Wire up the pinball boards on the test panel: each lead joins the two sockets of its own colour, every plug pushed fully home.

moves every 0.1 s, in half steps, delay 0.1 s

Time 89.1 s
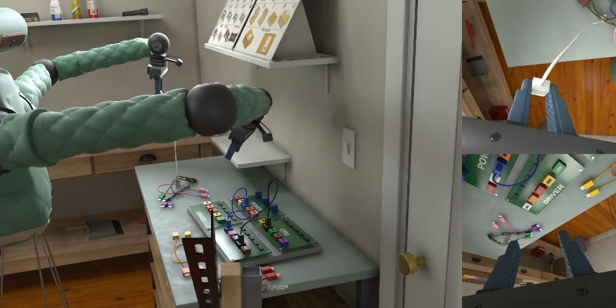C517 R494626665459584536457517411049e486559523 L416596805489597520485519403019e297566796

hold
hold
hold
R496498499
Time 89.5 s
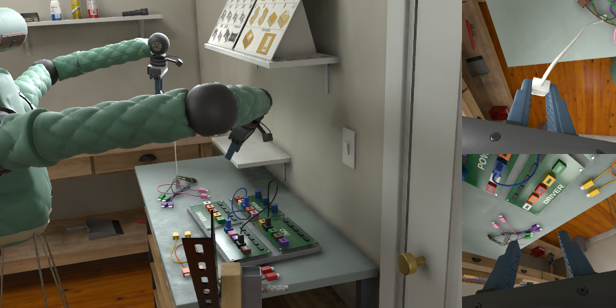C517 R494626665459584536457517411049e486559523 L416596805489597520485519403019e297566796

R492498510503496497500
R485498524505492491497
R472498547507484486500 L499496497
R461496567509478480496
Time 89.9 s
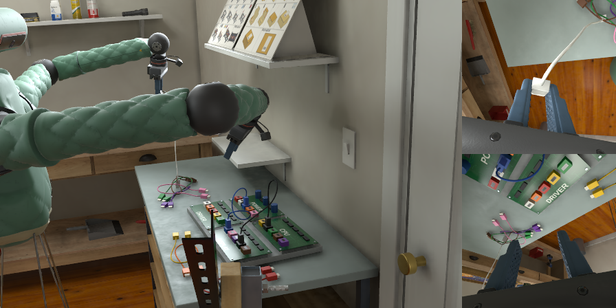C517 R492626669461584536462521410046e487559525 L416596805488597520485519403019e297566796

R457498578511474476500
R457498578511474476496
R455498577509474476500
R455498577509472476497
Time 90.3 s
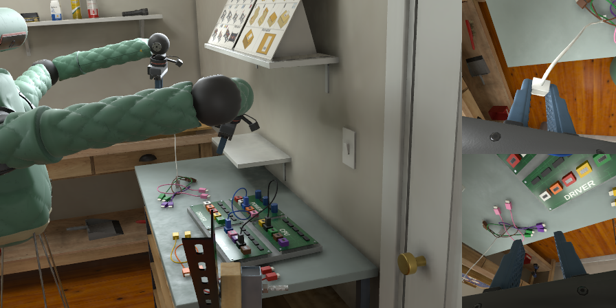C517 R482627689470589535488533406039e488557544 L416597805488597520485519403019e298566796

R457496578509472476500
R458498576509474476496e491488595
R457498578507472475500e488490598
R457496578506472477500e486498597
